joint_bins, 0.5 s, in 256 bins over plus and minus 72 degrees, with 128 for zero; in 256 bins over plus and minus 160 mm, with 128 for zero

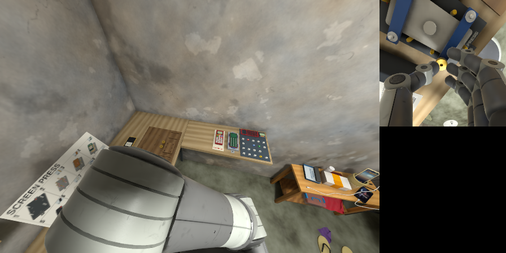R joints -96 29 -31 126 15 38 115, 218 389 80, 1 -3 -100, 20 -98 3, 12, tips 0 -18 176, 30 16 178, 0 17 178, -30 16 178. Torso joints 763. Base. Camera 19 153 831, 67 -3 -74, -5 -100 0

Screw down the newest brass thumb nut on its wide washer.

138 124 129 124 116 135 106 25 128 127 128 128 129 128 128 128 128 128 129 128 128 128 128 128
